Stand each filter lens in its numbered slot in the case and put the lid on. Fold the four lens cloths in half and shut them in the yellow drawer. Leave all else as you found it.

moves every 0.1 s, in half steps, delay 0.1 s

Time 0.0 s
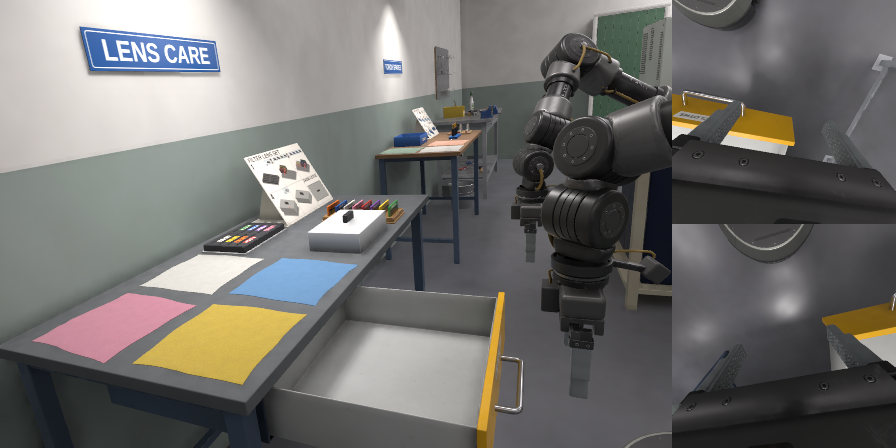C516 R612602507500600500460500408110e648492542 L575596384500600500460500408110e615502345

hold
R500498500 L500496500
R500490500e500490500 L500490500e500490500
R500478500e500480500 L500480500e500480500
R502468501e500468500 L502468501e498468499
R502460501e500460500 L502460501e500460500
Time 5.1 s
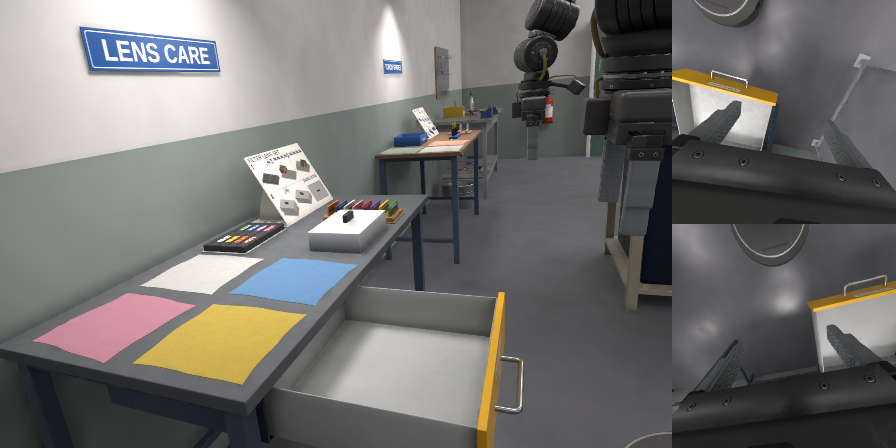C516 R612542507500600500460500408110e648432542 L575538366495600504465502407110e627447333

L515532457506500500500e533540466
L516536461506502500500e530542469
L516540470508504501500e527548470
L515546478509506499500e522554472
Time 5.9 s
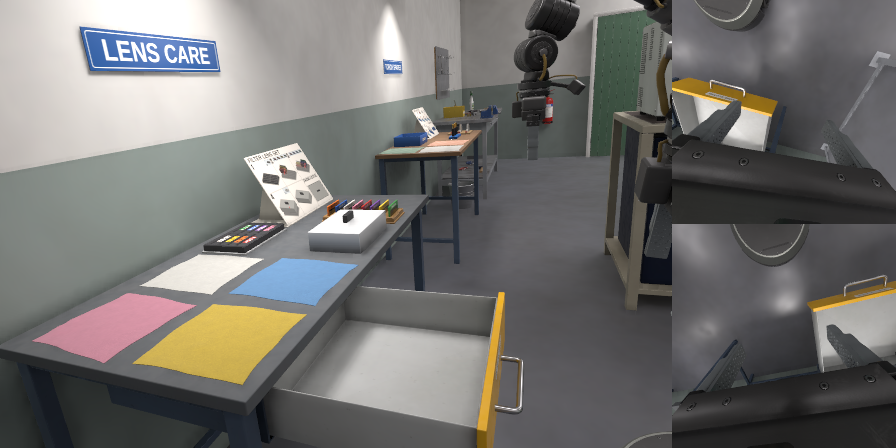C516 R612542507500600500460500408110e648432542 L581553354496599516459513410110e637465321

L505556519509520499500e491560496
L500554526506522500500e486554498
L496550531506524500500e476550506
L492546536506526500500e468546511
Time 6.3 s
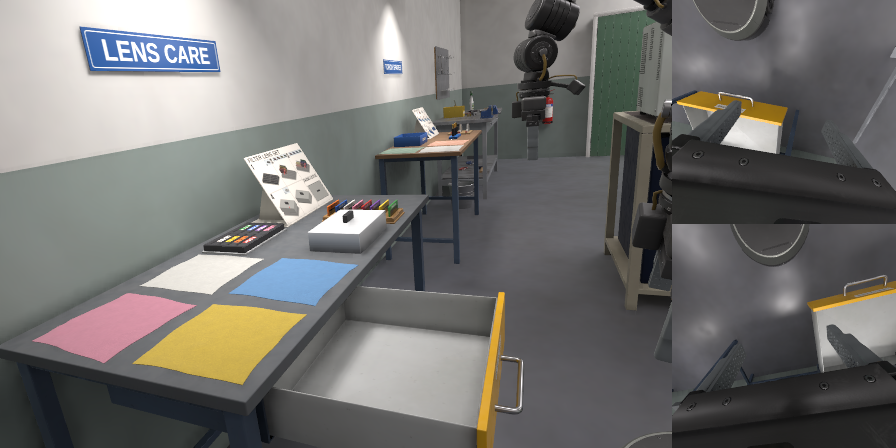C516 R612542507500600500460500408110e648432542 L581565357500598522448519417110e636477320

L488540534504528501500e465540516
L483536536501530503500e462536519
L482530534499530502500e461530521
Re500498500 L478522532499530504500e461518523
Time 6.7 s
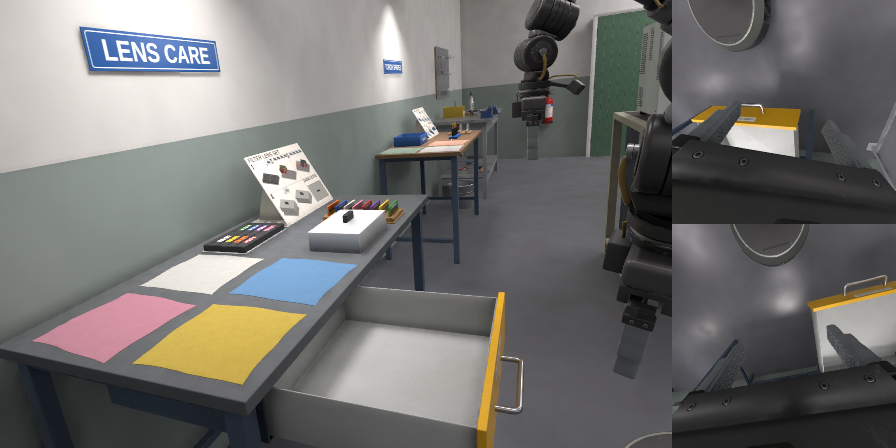C516 R612542507500600500460500408110e648432542 L579573364504597525433521429110e629485323

L476516527496530505500e461510523
L471508525495532507500e455502525
L470504520493532506500e455496527
L471500514491530505500e462490526
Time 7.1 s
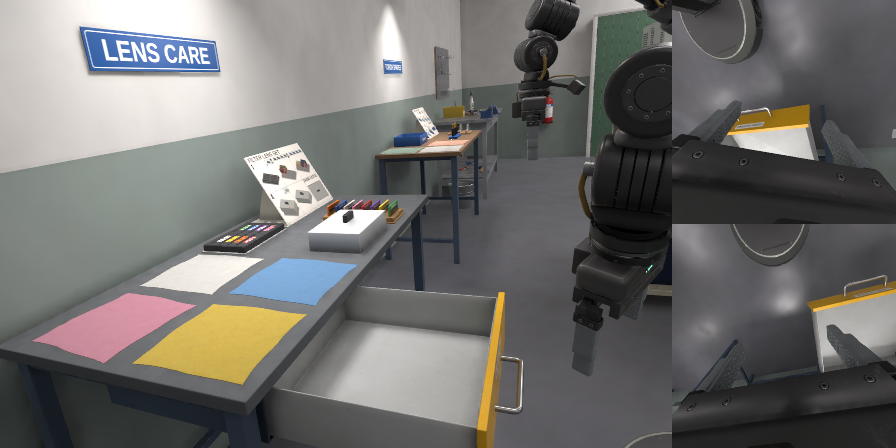C516 R612542507500600500460500408110e647432541 L575577369506597522419517444110e621488328

L469494507491526507500e462486524
Re500498500 L469488503491524507500e469482524
L470486499489524506500e471478523
Re502502501 L472484495489522506500e474478522
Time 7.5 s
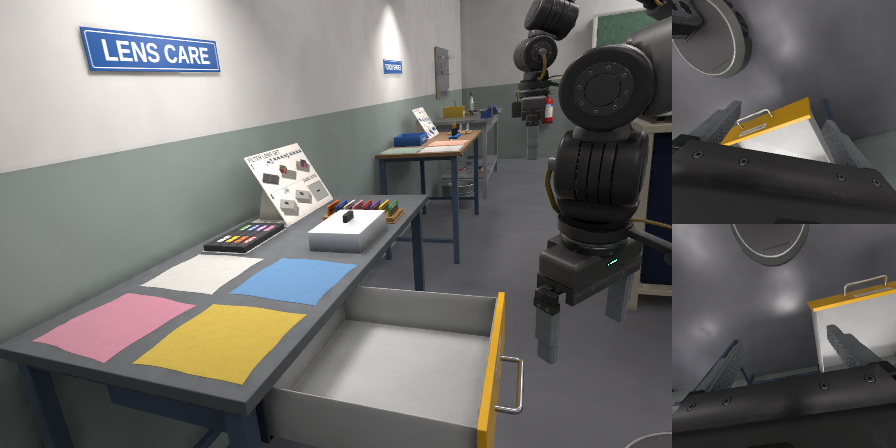C516 R611542507500600500460500408110e647431541 L568576371505599515409511459110e614485333

L471480493489520506500e479474520
L474480490490516504500e482478519
L477480488490514504500e486478514
L480480490491512505500e488480513
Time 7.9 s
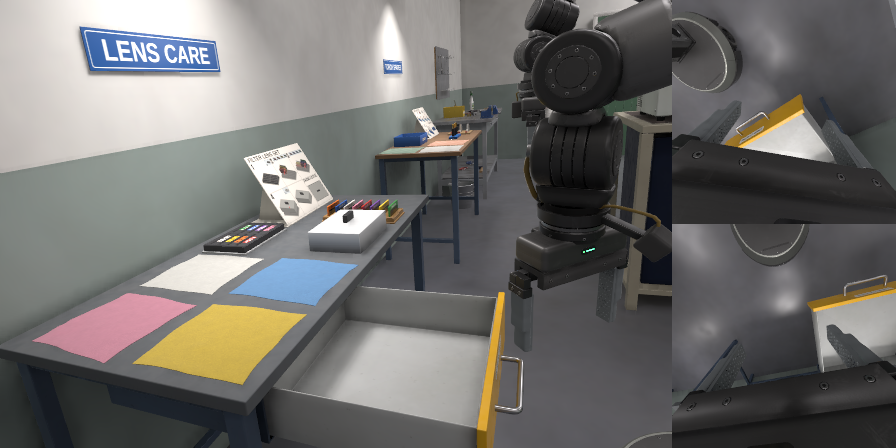C516 R612543507500600500460500408110e648432541 L563572370503600507404505472110e610481337

L483482489492510503500e489480511
L487486490492508503500e493482508
L490490492495506502500
L493492495
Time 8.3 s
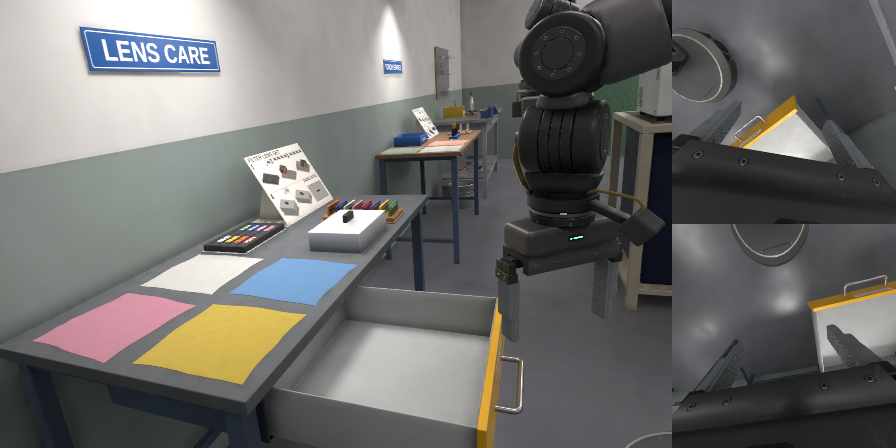C516 R612542507500600500460500408110e647432541 L559569367501600502402501479110e608477339

L497496497497502501500
L498498499
hold
hold
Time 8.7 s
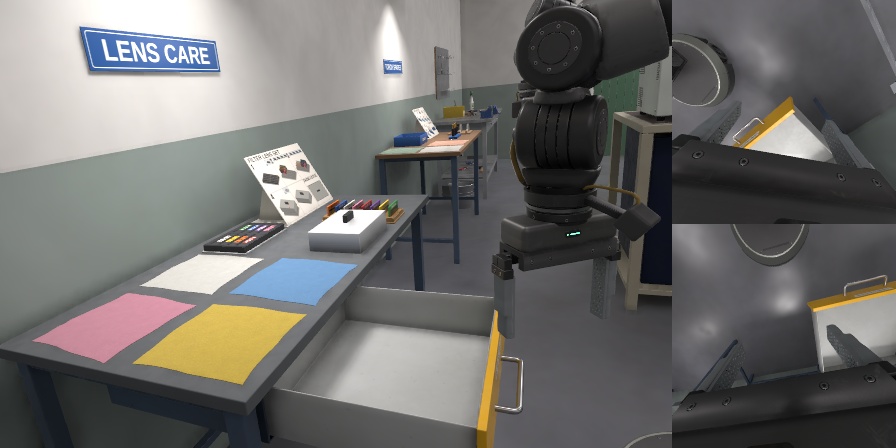C516 R612542507500600500460500408110e648432541 L558568367500600500402500481110e607476339

hold
B502500499
B509500493
B519500484
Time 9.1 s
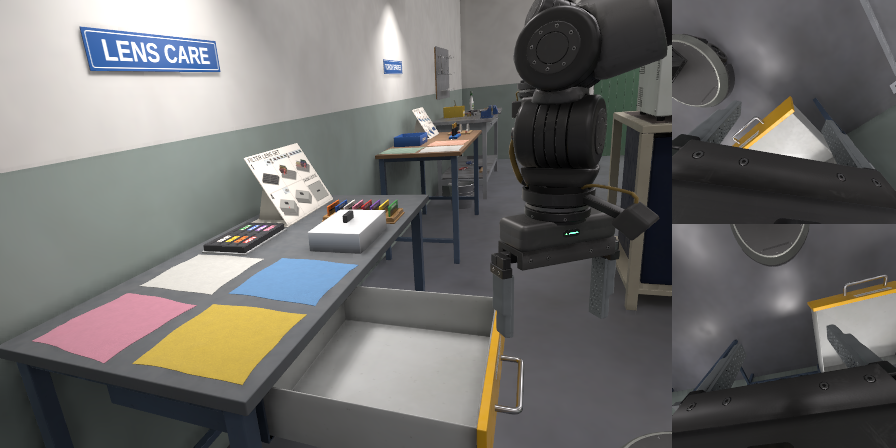C516 R611542507500600500460500409110e647432542 L558568367500600500402500481110e607476339

B532499474
R492504510 B542499466
L489502511 B552498460
L495502507 B559498454
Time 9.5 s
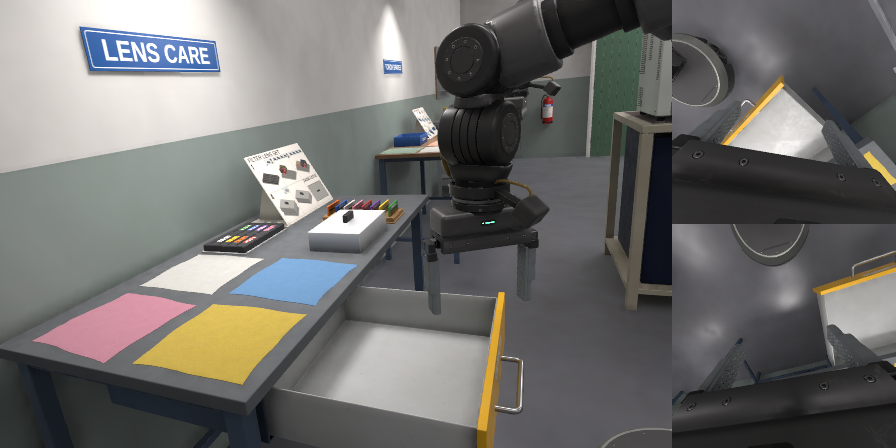C516 R603542521500600500452500412110e642432551 L538568386499600500401499489110e588476352

B564497450
B567497448
B569497446
L500498504 B567497448
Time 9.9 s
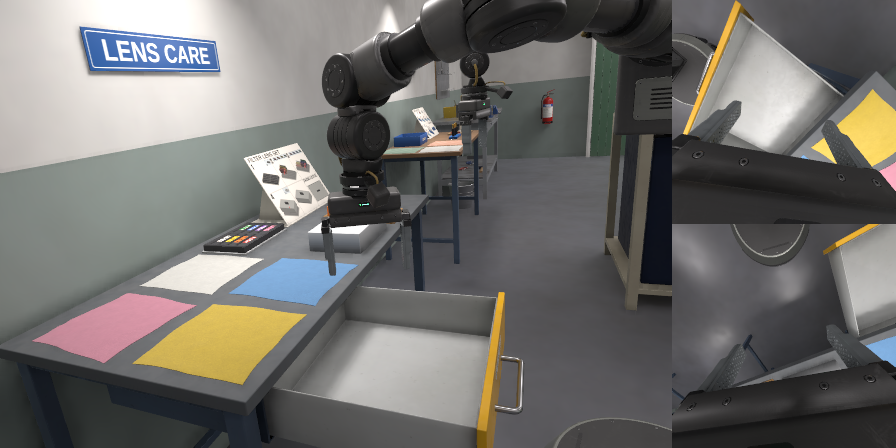C516 R589542550500600500440500420110e633432573 L505568427500600500400500504110e551476384

B562497451
B557497456
B550498462
L507496494 B540499470
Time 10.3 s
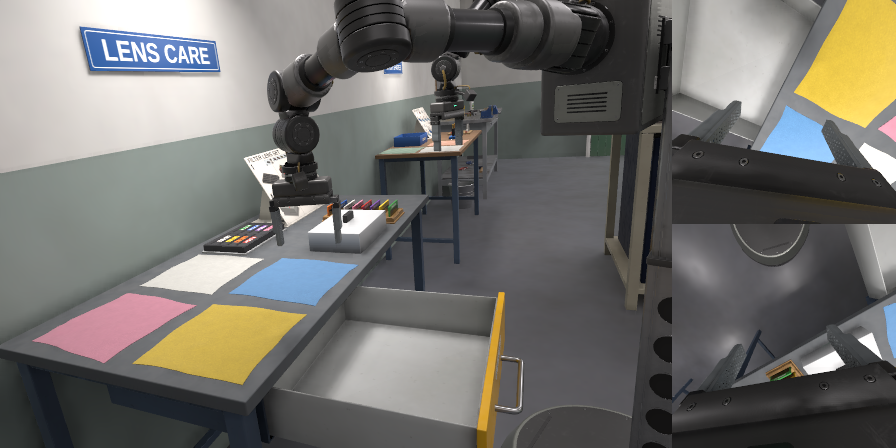C516 R580543580500600500429500429110e627432596 L479568469500600500402500518110e518476421

B529499478
B517499486
R503496493 L503498493
L506496491
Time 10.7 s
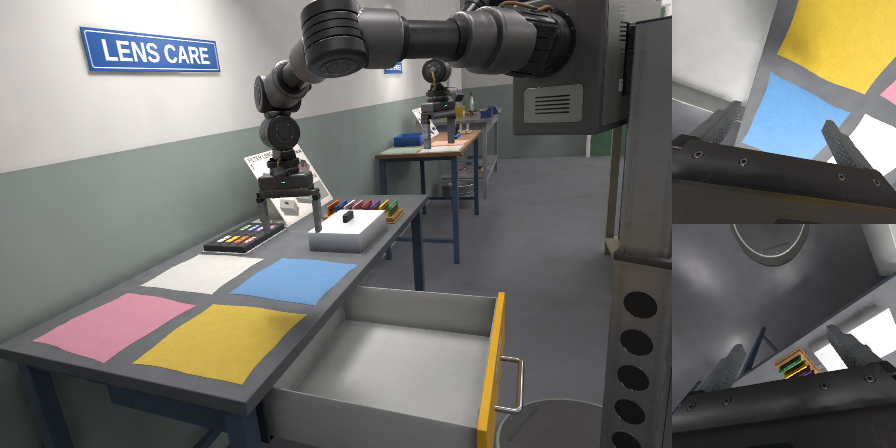C516 R577543593500600500425500434110e625432608 L470568487500600499403500523110e504476441

L506496491
hold
hold
hold
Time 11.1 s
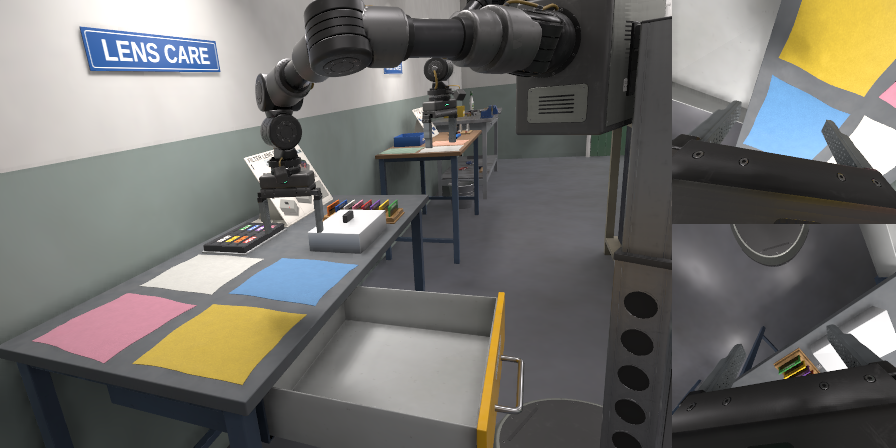C516 R578542591500600500425500433110e625432608 L471568485500600500403500523110e505476440

hold
hold
hold
hold
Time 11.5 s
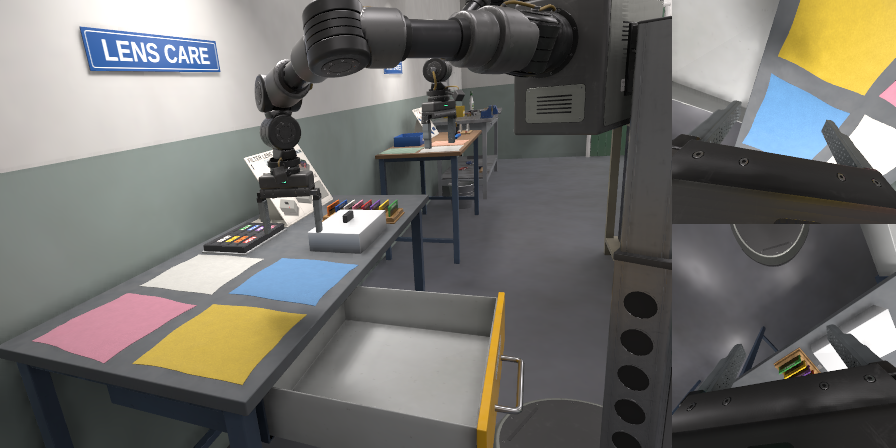C516 R578542591500600500425500433110e625432608 L471568486500600500403500523110e504476441

hold
B502500502
B512500511
B526501525
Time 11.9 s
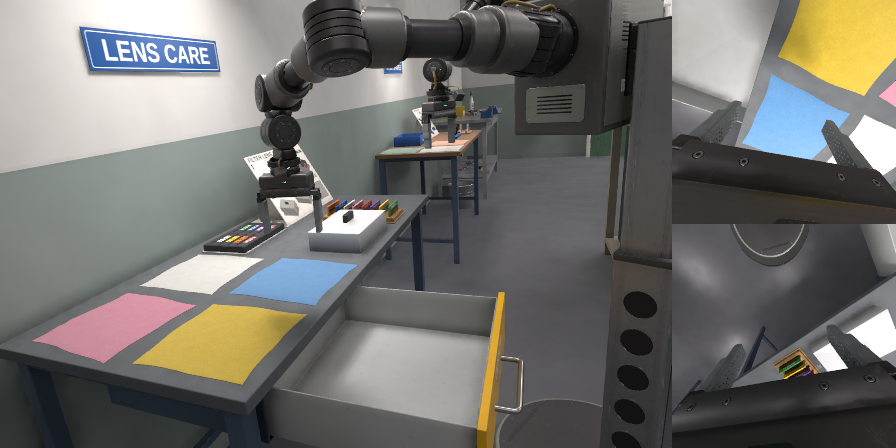C516 R577542591500600500426500433110e625432608 L471568486500600500403500523110e504476441

R495502502 L497502501 B540502541
B551503552
L491508501 B558503556
L494504500 B560503557
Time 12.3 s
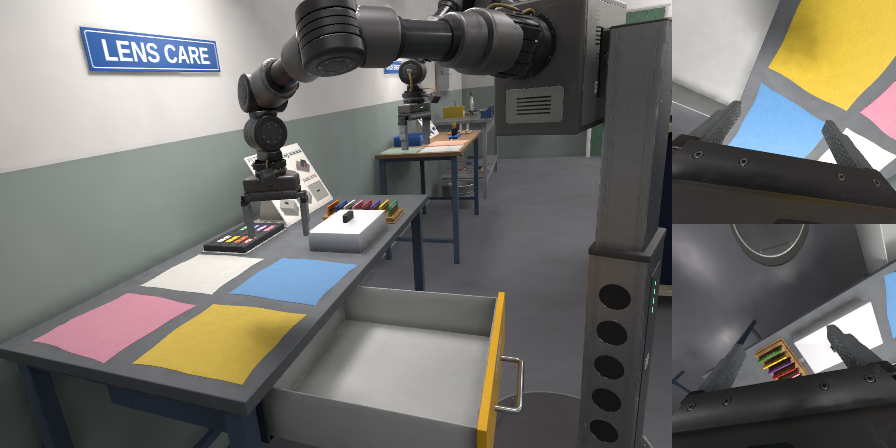C516 R556542595500600500434500425110e604432615 L462568478499600500401499512110e501476437

B558503556
B552503551
B540502540
B526502524
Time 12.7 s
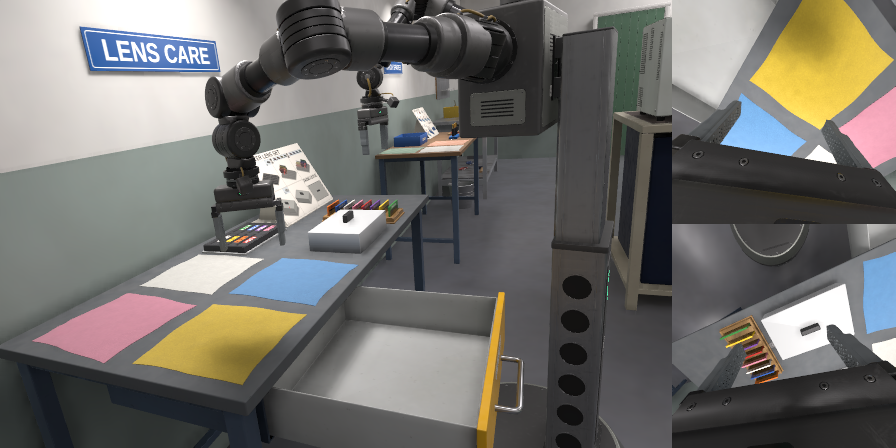C516 R526542595500600500446500416110e571432623 L451568465500600500400500496110e496476431

L504496500 B512501508
R511496500 L508494501 B508501491
B514501474
L501496507 B526500459
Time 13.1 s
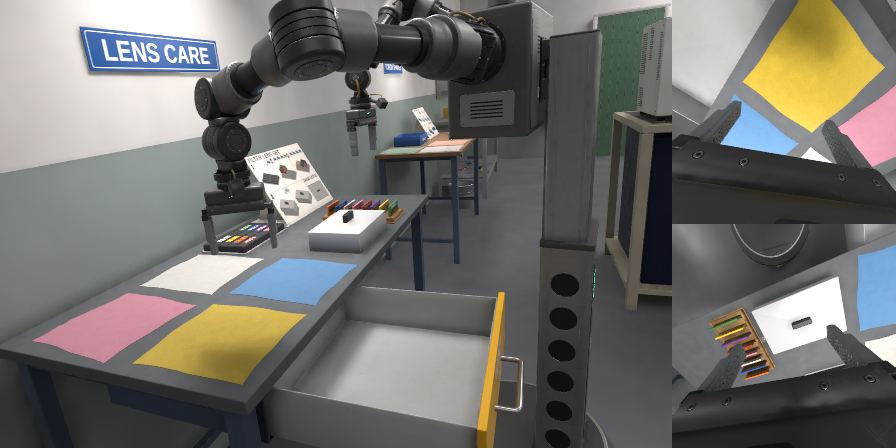C516 R521542596500600500447500415110e561432625 L448568465500600500400500495110e494476430

R490506513 L490504513 B536499446
B544498433
L492504510 B547498429
L503496503 B550497425
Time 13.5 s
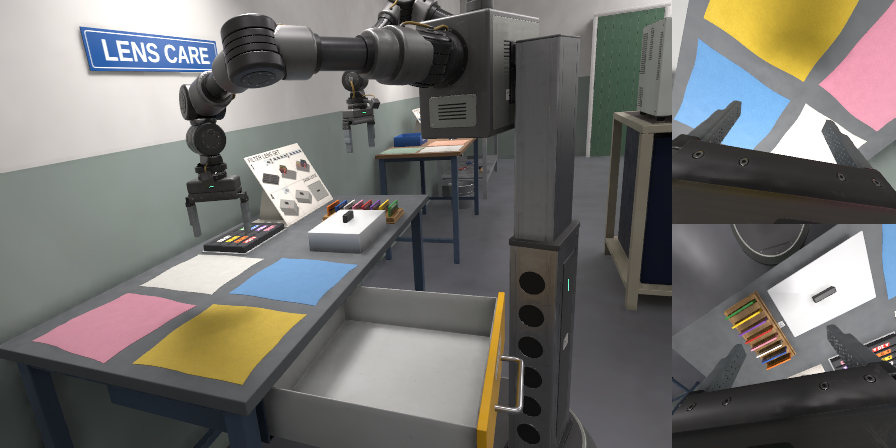C516 R518543621500600500434500425110e563432640 L425569504500600500401500511110e469476457

R512496498 B549497426
B547497429
B541498438
B533499450
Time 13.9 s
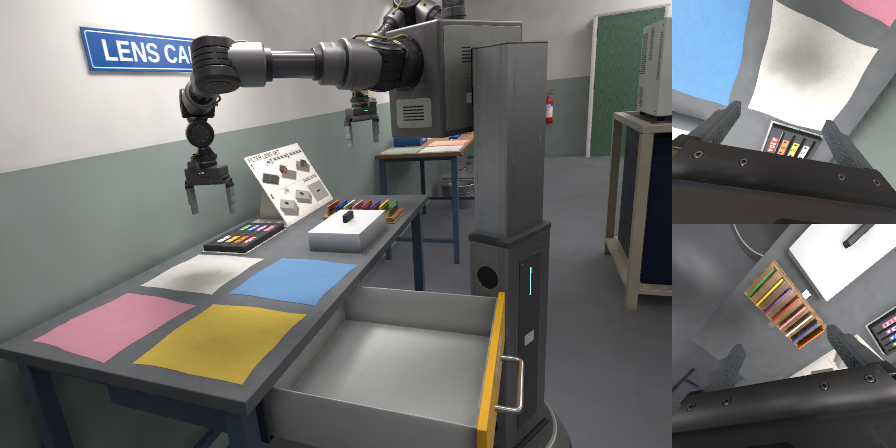C516 R523542652500600500420500440110e570432662 L408568556500600500405500531110e439476503

B525499463
L504498491 B514500478
L504496489
R504496491 L504496489
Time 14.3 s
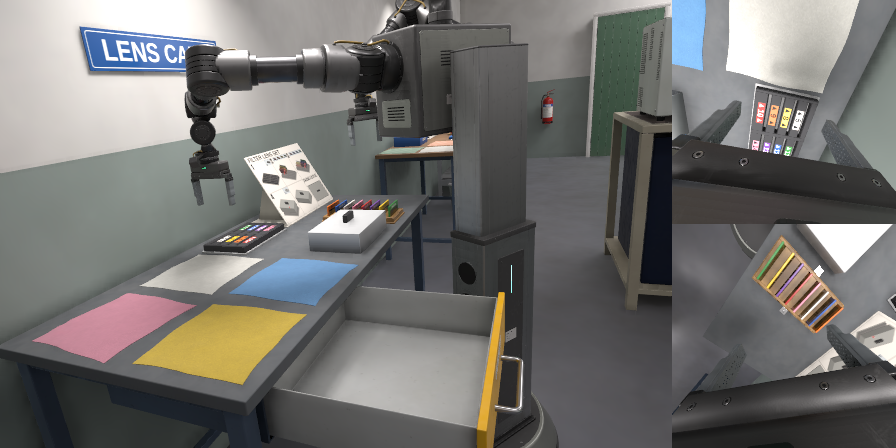C516 R527543666500600499415500448110e576432672 L403568581500600499408500540110e428476530

hold
hold
hold
hold
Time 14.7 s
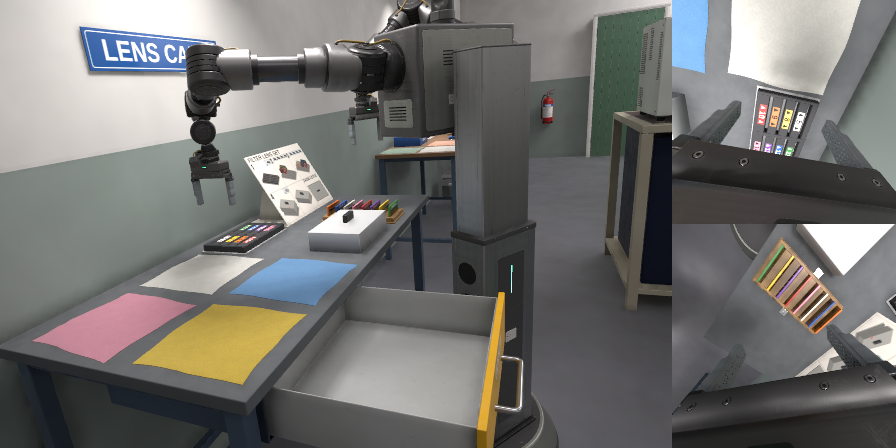C516 R527542664500600500415500448110e576432672 L403568579500600500408500540110e428476529

hold
hold
hold
hold
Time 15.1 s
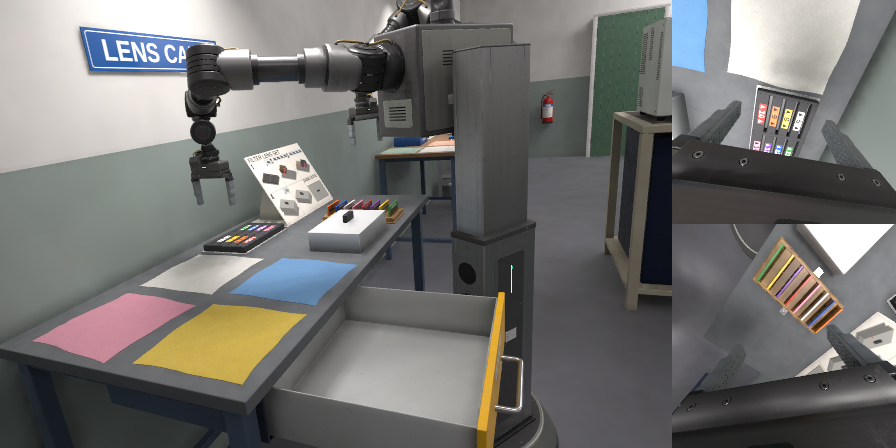C516 R527542664500600500415500448110e576432672 L403568579500600500408500540110e428476529

R499500502
R510500508 L505500504500500500460
R527500518 L512500507500500500460
R549500533 L523502513500500500460
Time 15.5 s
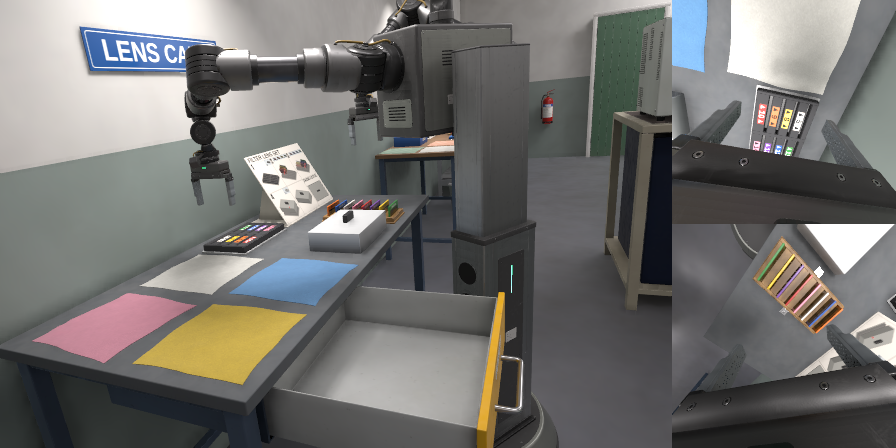C516 R528542665500600500415500448110e576432672 L403568580500600500408500540110e428476529

R567500547 L531504519500500500461
R577500555 L536506523
R583500557e576496548 L537506526
R583498555e583506555 L538506524
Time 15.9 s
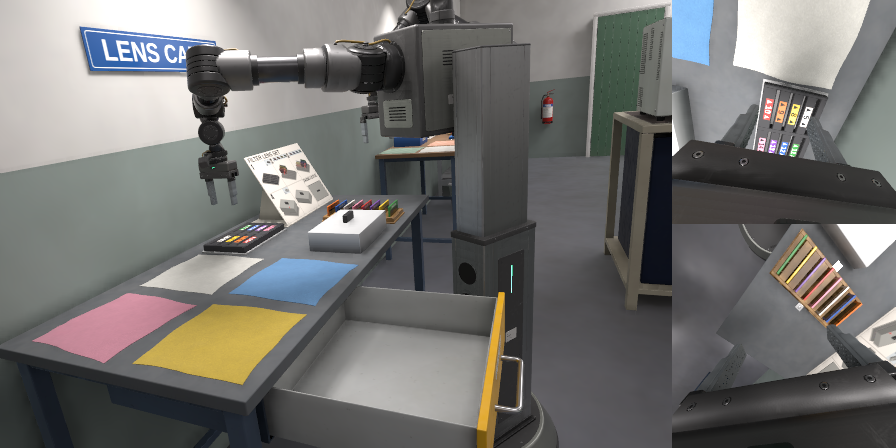C516 R541542674500600500415500448110e586430679 L409569583500600500408500540066e428476530

R582500554e589520562 L537506521
R580500554e572494529 L537506521
R573502549e533452477 L534504522
R550498531e505446461 L527504518
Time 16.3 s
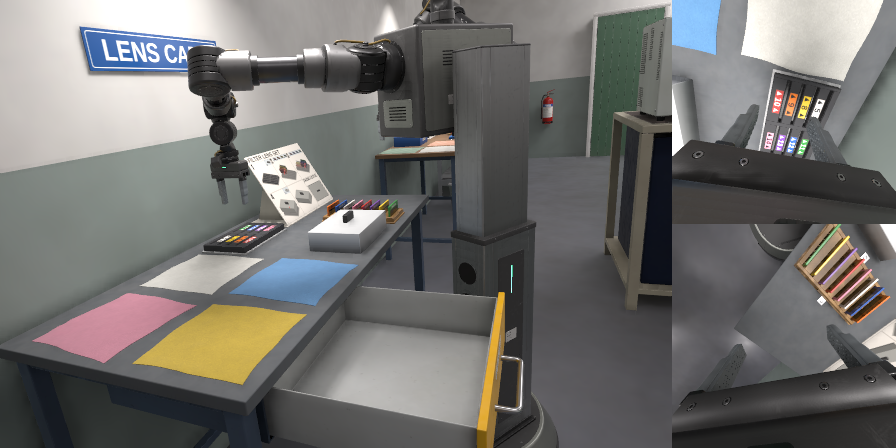C516 R557543685500600500415500447110e602431689 L417571588499600500408500540066e427477533

R522496511e496472477 L514504508
R503498499501502498500
hold
hold
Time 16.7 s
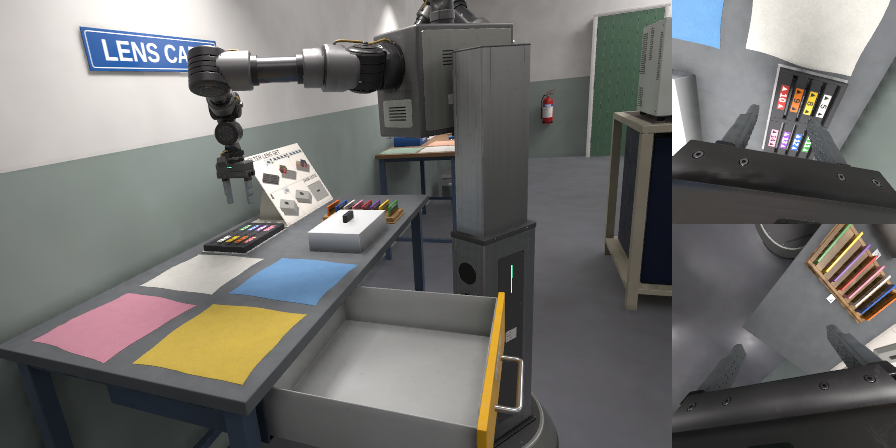C516 R561542687500600500415500448110e603424684 L419571589500600500408500540066e427476535

L502498501
hold
L501498498
R501498498
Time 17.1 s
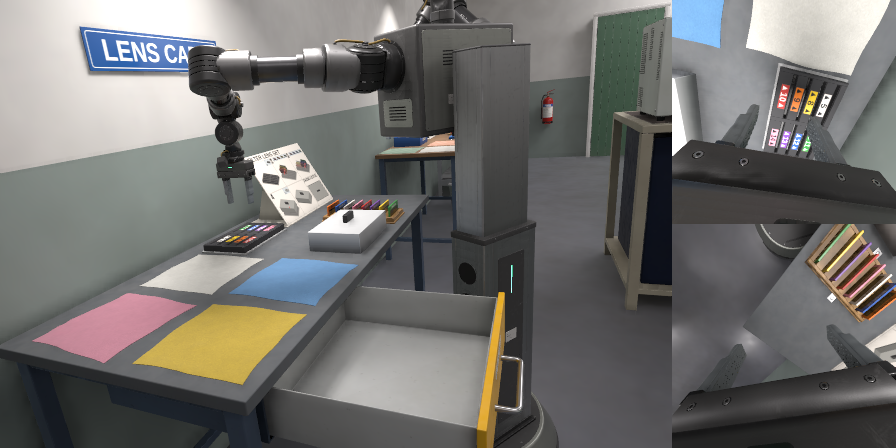C516 R561542687500600500414500448110e603424684 L420571590500600500408500540066e427476535

hold
hold
L502498501
hold
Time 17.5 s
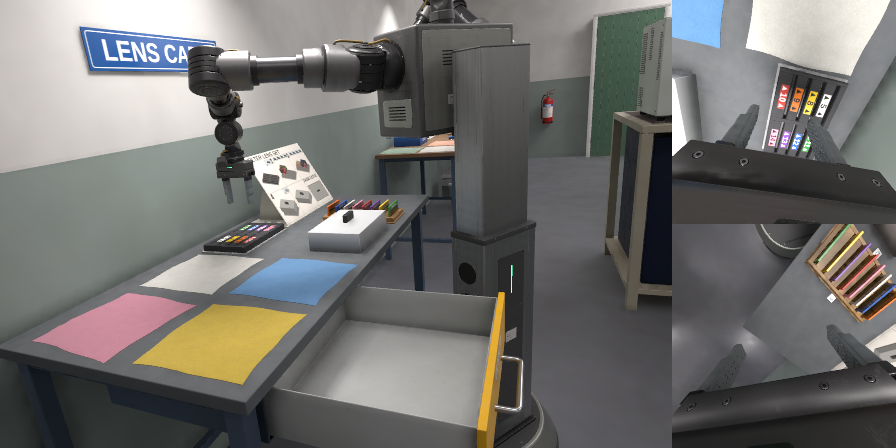C516 R561542687501600500414501448110e603424684 L419571590500600500408500540066e427476535

L503500499500500500473
L514502508
L533502520
L559504537
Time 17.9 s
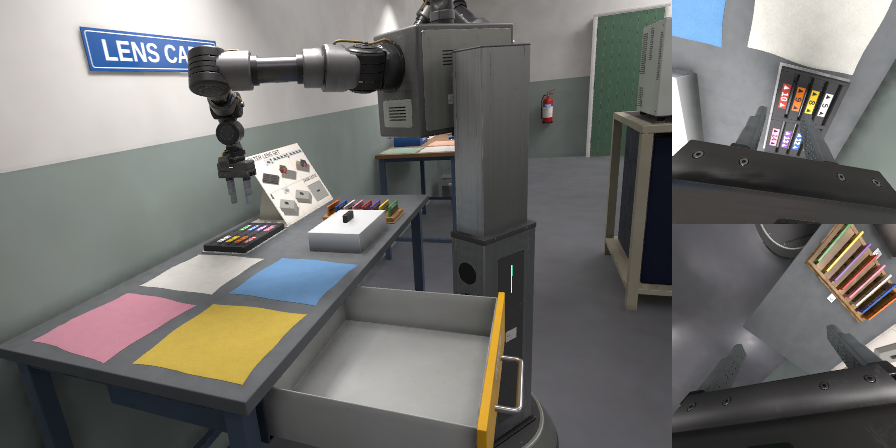C516 R561542687501600500414501448110e603424684 L421571590500600500408500540040e427476535

L579506549
L592508556e497492568
L593508557e500492580
L593506557e503496583
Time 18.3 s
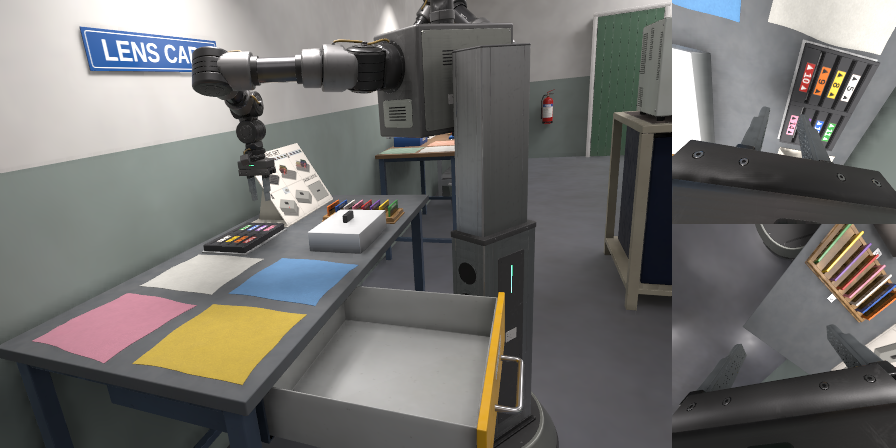C516 R561542687501600500414501448110e603424684 L436572600499600500408500540039e426476545

L594508555e508502592
L593508557e511502595
L593508557e519502603
L595508558
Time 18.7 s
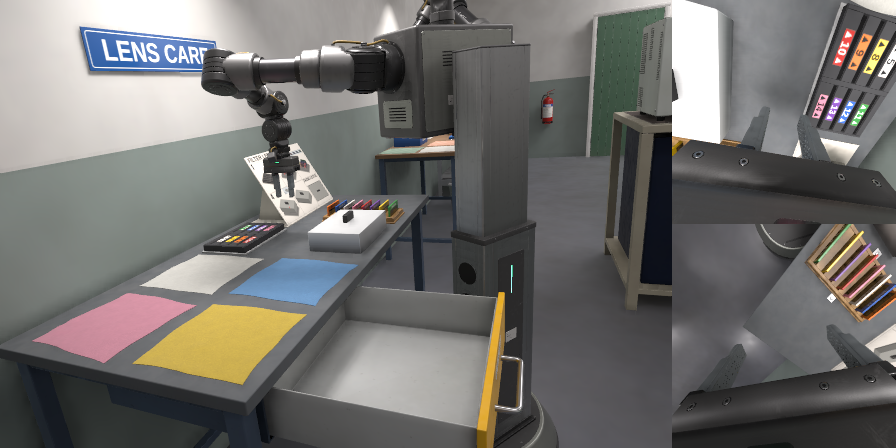C516 R561542687501600500414501448110e603424683 L455574611499600500408499540039e428476563

L595508558
L593506557
L594508555
L592508554e548506599
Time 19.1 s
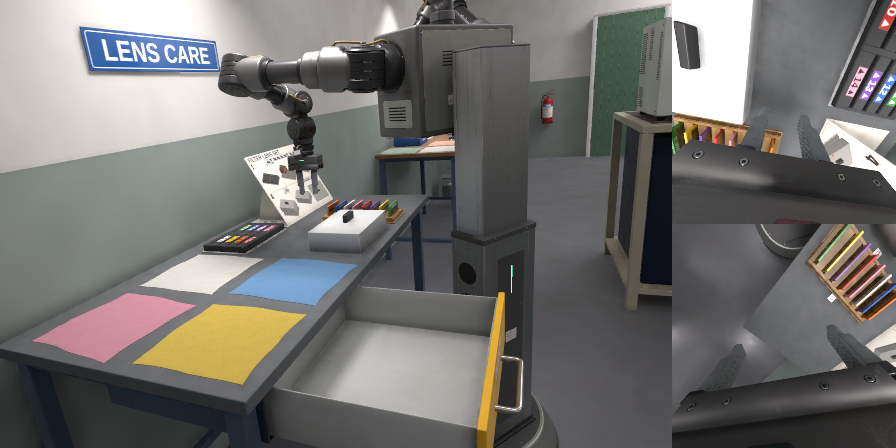C516 R561542687501600500414501448110e603424683 L473576622499600500408499540039e434477584

L592508556e555504598
L586506554
L582506548
L566504540
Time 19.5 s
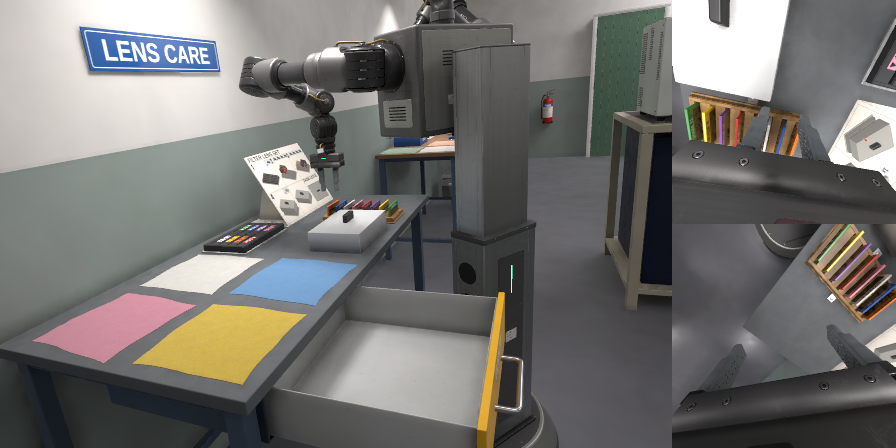C516 R561542687501600500414501448110e603424684 L491577633500600500408500540039e445479603

L550504531
L529502518
hold
hold
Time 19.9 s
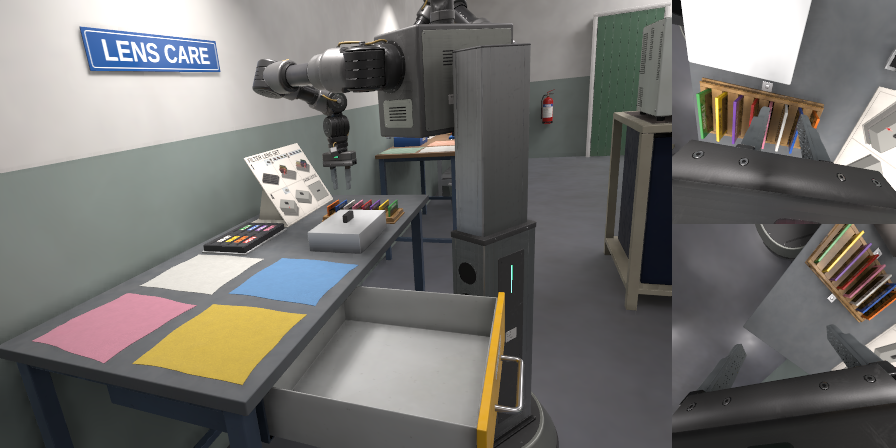C516 R562542687500600500414501448110e603424684 L500578638500600500408500540039e453480613

hold
hold
hold
L500502500
hold
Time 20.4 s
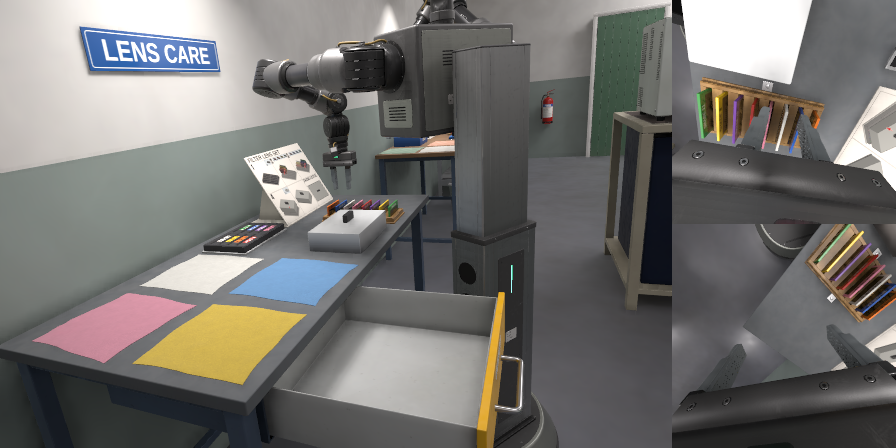C516 R561542687500600500414501448110e603424684 L500578638500600500408500540039e453480613

hold
hold
L523508513500500500483
L548518530
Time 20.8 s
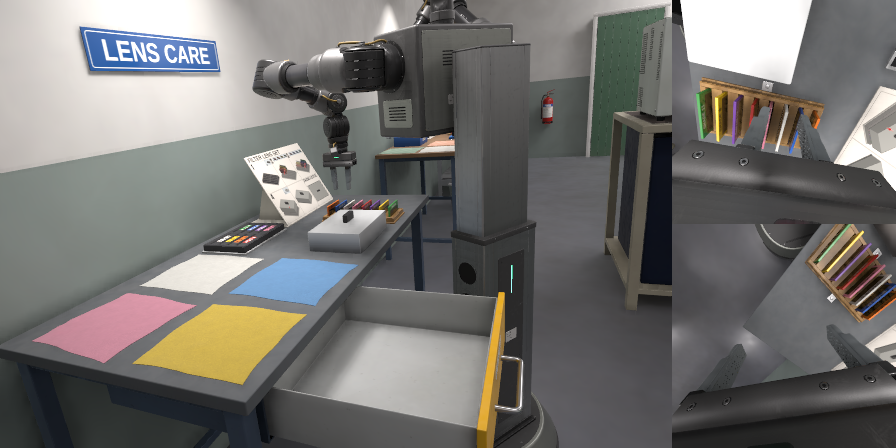C516 R561542687500600500414501448110e603424684 L500578638500600500408500540039e453481613

L566524540e559520556
L566524540e560520550
L561530535e555528541
L555538531e550532535
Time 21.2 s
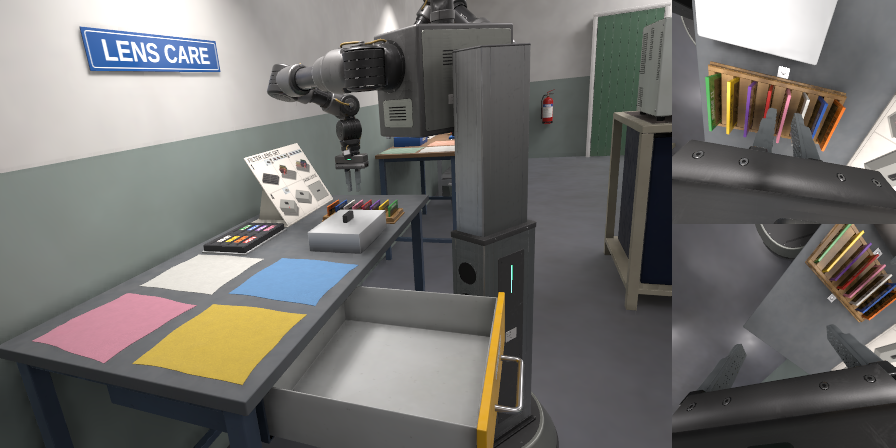C516 R562542687500600500414500448110e603424684 L512583646500600500408500540022e462484622

L540540523501500498500
L528538516
L516522509
hold
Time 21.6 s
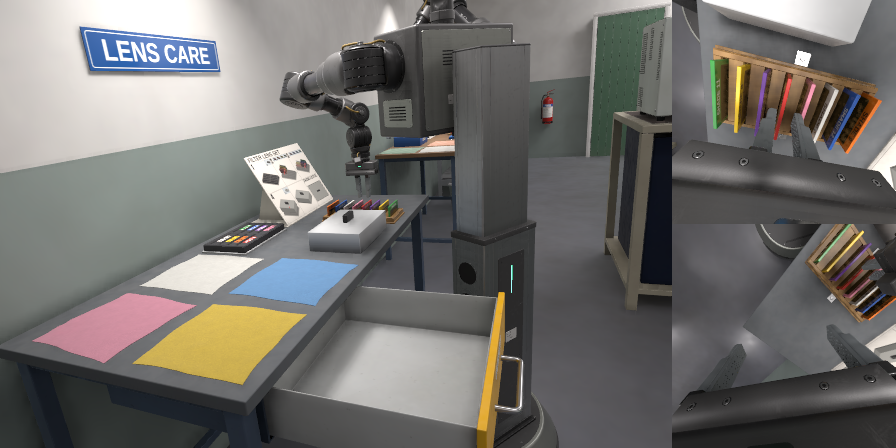C516 R561542687500600500414501448110e603424684 L520590650500600500408501540022e471491627

hold
L501500498
hold
L500510500
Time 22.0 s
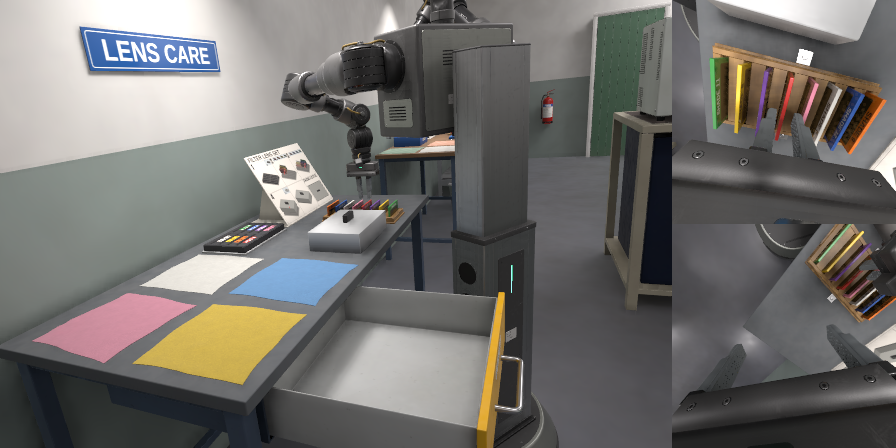C516 R561542687500600500414501448110e603424684 L520591650500600500408500540022e472492628

L501526503
L502538505
L501542507
R500500500 L502540505
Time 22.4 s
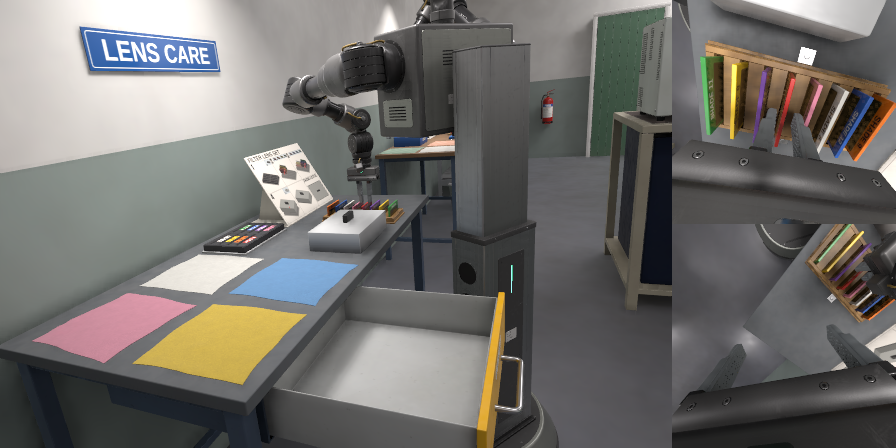C516 R561542687500600500414501448110e603424684 L520596651500600500408500540022e473495628

L501534503
L499522502
L499510502
hold
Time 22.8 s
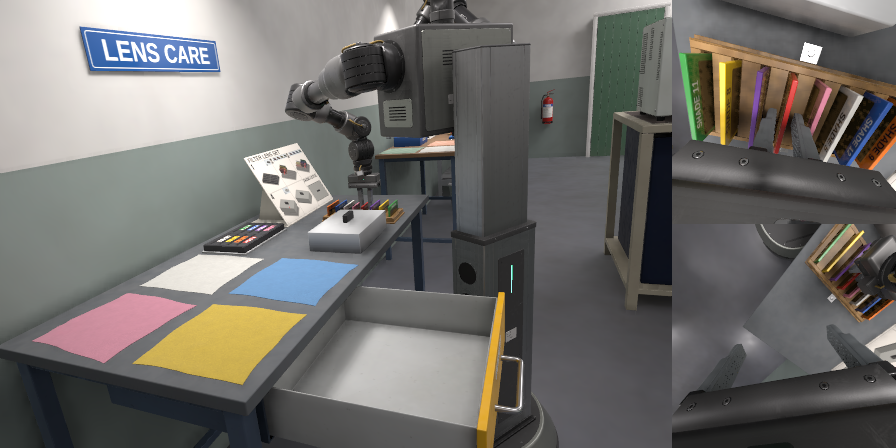C516 R561542687500600500414501448110e603424684 L520602652500600500408500540022e474500628

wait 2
L501500498500500500478
hold
L500500500
hold
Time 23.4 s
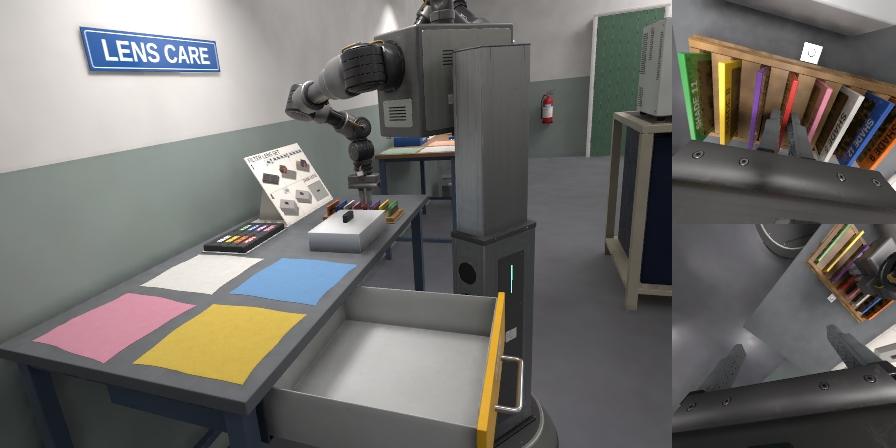C516 R561542687500600500414501448110e603424684 L520602651500600500408500540006e474501628

hold
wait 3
L500478500
L500452500e496460505
L496422499
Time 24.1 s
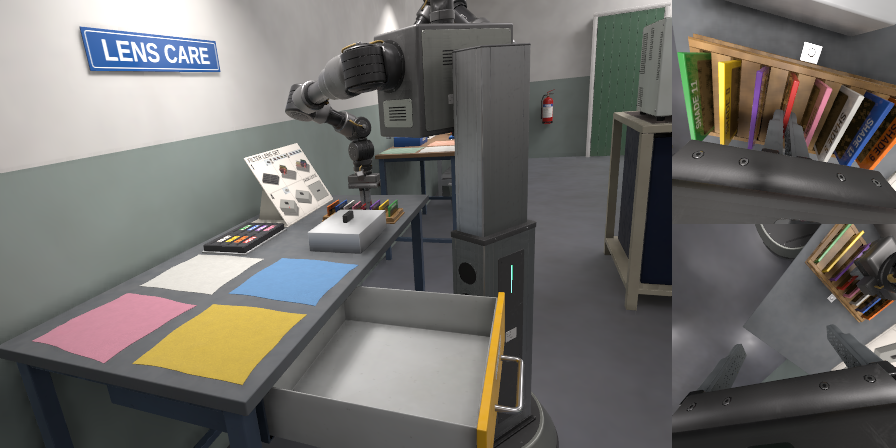C516 R561542687500600500414501448110e603424684 L520601652500600500408500540005e474500628

L490408494
L465418479
L440444467
L417472454e426468449
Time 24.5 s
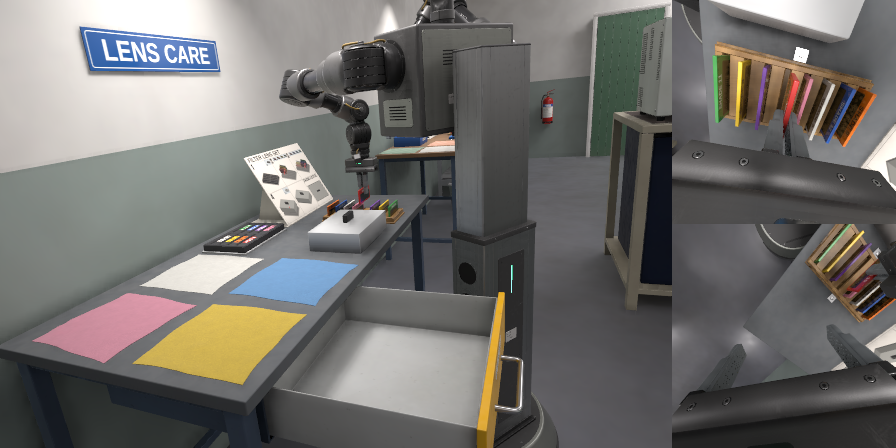C516 R562542687500600500414500448110e603424684 L518585650500600500408500540005e469488627

L408490450
L404498449
L406500449
L409500448
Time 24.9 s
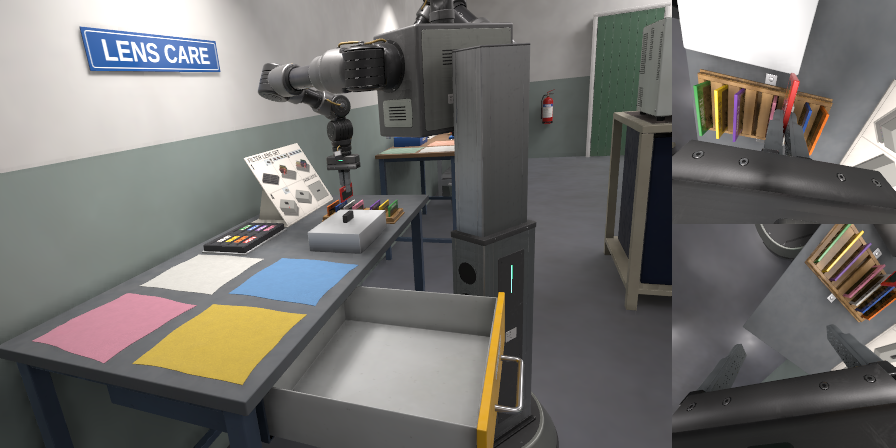C516 R561542687500600500414500448110e603424684 L501582641501600500408501540005e454483614

L409500448e436490418
L406500449e443490417
L406500449e448490414
L406498449e450492409
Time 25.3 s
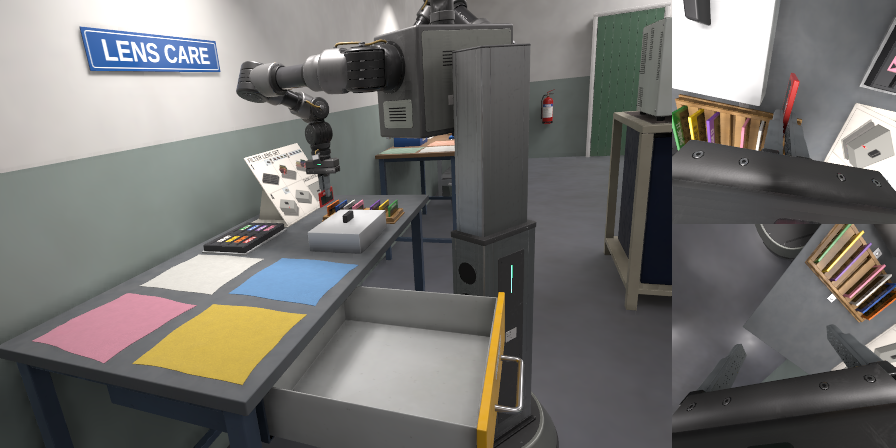C516 R561542687500600500414500448110e603424684 L483582631501600500408501540005e441482598

L407500447e457490409
L407500447
L408500450
L408500450
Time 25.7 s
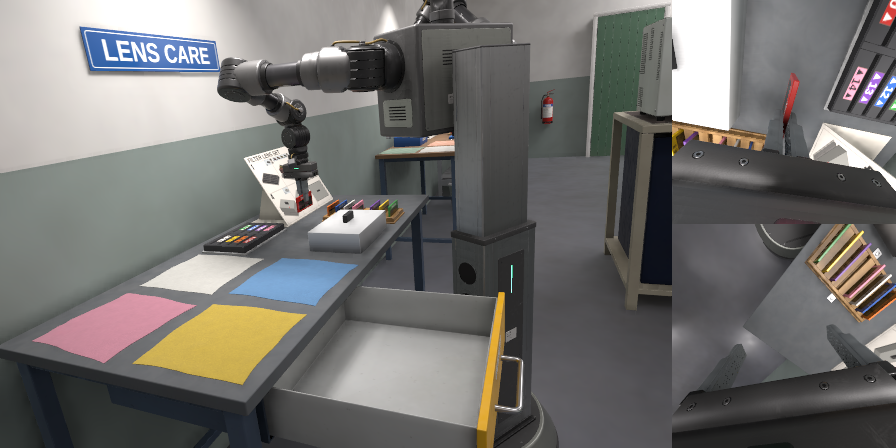C516 R561542687500600500414500448110e603424684 L464582621501600500408501540005e432480580

L408498450499500502500
L407500447
L406500449e485510414
L406500449
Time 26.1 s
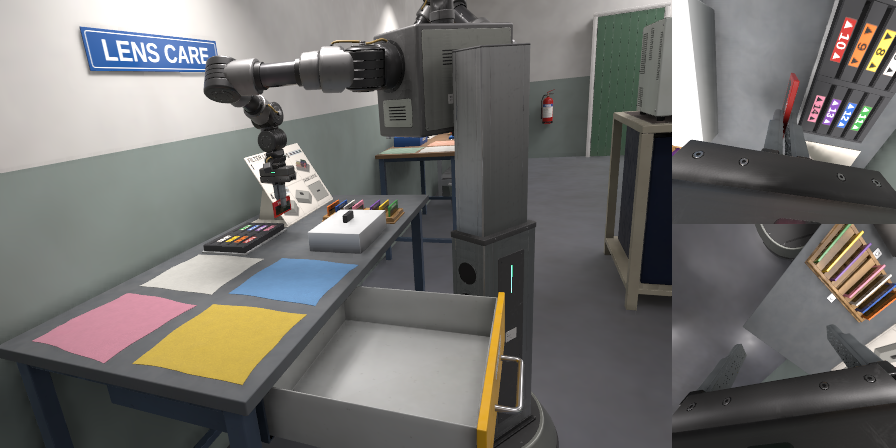C516 R561542687500600500414500448110e603424684 L446582611500600500408500540005e427480563

L407498447
L407500447
L412506452
L432528464
